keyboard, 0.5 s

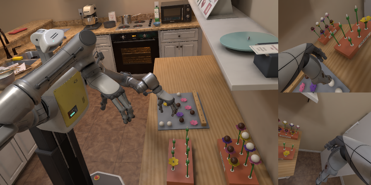R -124 428 577, 0 100 0, 81 0 -59, 104, tips 9 -10 133, 25 112 135, 7 113 135, -11 113 131. L 90 809 1030, 0 100 -1, -89 0 45, 58, tips 13 -14 134, 26 -88 136, 7 -88 135, -11 -44 71. Base. Camera 1776, -6 53 85, 99 11 0

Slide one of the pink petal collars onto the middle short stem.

L> d59 f21 w103 q5
